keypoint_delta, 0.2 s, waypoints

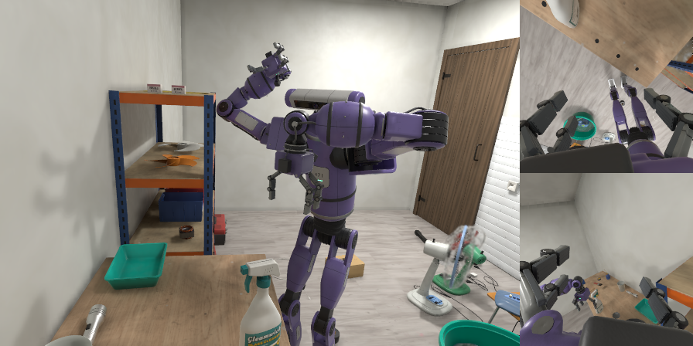R 5 -124 1350, -41 -10 -91, -82 47 32, 128. L 110 331 868, 0 100 0, -79 0 61, 128. Camera 1529, 1 26 97, 100 -5 0

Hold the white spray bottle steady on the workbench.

R496504497502498499495502502 L500500500
